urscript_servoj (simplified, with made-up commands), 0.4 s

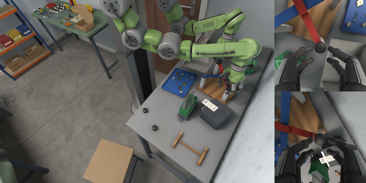R joints -24 16 43 38 139 120 -163, 555 10 138, 0 0 -100, 83 -56 0, 37, tips 18 -27 147, 18 26 146, -18 26 146, -18 -27 146. L joints 2 -9 27 98 113 156 123, 433 212 138, 0 0 -100, -98 -20 0, 38, tips 19 27 146, 18 -27 147, -18 -26 146, -18 26 147. Torso joints 820. Base. Camera 601 -597 817, -51 36 -78, 74 65 -18
right: servoj([-0.4114, 0.2775, 0.7551, 0.6629, 2.4315, 2.0903, -2.8418])
right: rq_move(179)
right: set_thumb([0.018, -0.027, 0.147])
right: set_index([0.018, 0.026, 0.146])
right: set_middle([-0.018, 0.026, 0.146])
right: set_ring([-0.018, -0.027, 0.146])
left: servoj([0.0388, -0.1565, 0.4704, 1.7042, 1.9784, 2.7142, 2.1440])
left: rq_move(177)
left: set_thumb([0.019, 0.027, 0.146])
left: set_index([0.018, -0.027, 0.147])
left: set_middle([-0.018, -0.026, 0.146])
left: set_ring([-0.018, 0.026, 0.147])
set_torso([0.820])
set_base([0.000, 0.000, 0.0000])

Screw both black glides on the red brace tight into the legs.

right: servoj([-0.4113, 0.2798, 0.7425, 0.6635, 2.4397, 2.0755, -2.8324])
right: rq_move(203)
right: set_thumb([0.018, -0.021, 0.147])
right: set_index([0.018, 0.022, 0.146])
right: set_middle([-0.018, 0.022, 0.146])
right: set_ring([-0.018, -0.022, 0.146])
left: servoj([0.0363, -0.1491, 0.4430, 1.7145, 2.0020, 2.6870, 2.1687])
left: rq_move(204)
left: set_thumb([0.019, 0.021, 0.146])
left: set_index([0.018, -0.021, 0.146])
left: set_middle([-0.018, -0.020, 0.146])
left: set_ring([-0.018, 0.020, 0.147])
